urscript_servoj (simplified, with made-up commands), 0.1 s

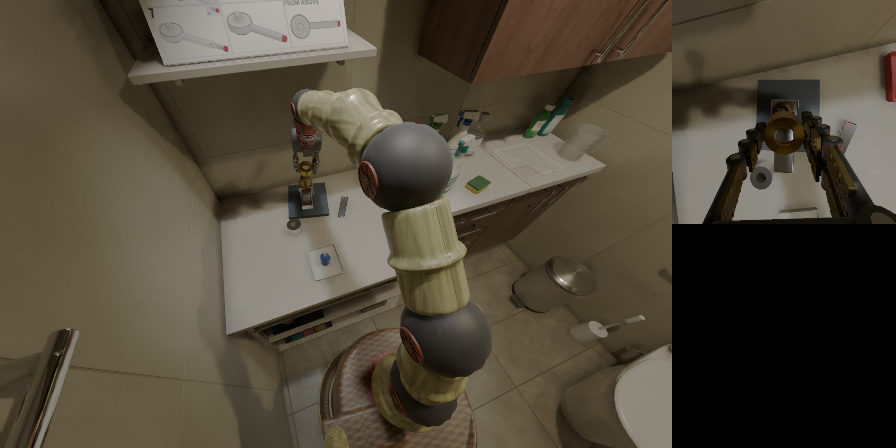R joints -11 15 20 73 0 51 -167, 746 143 220, 34 7 -94, -1 -100 -8, 49. Torso joints 112. Base. Camera 52 177 756, 60 -13 -79, -21 -98 0
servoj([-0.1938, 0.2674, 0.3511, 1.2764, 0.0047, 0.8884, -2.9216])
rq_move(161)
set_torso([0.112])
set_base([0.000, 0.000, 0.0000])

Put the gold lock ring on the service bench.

servoj([-0.1868, 0.1717, 0.3902, 1.3983, 0.0000, 0.8987, -2.8997])
rq_move(184)
